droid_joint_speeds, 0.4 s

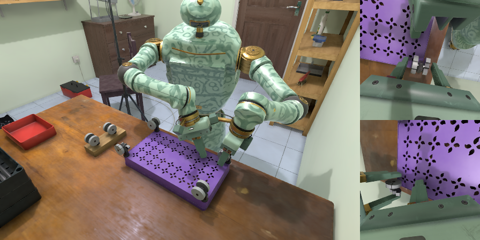R joints 110 0 -88 72 -116 73 -134, 625 146 59, 19 44 -88, 16 -90 -41, 0. L joints 90 39 -52 88 133 -135 -9, 616 221 66, -6 -21 -97, -97 24 1, 60. Torso joints 99. Base. Camera 1121 237 549, -77 -27 -57, -33 94 0

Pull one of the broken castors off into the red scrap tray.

[-0.01, 0.00, 0.00, 0.00, 0.00, -0.01, 0.00, 1.00, 0.00, -0.01, 0.00, -0.02, -0.01, 0.00, -0.02, 0.82, -0.001, 0.000, 0.000, 0.000]
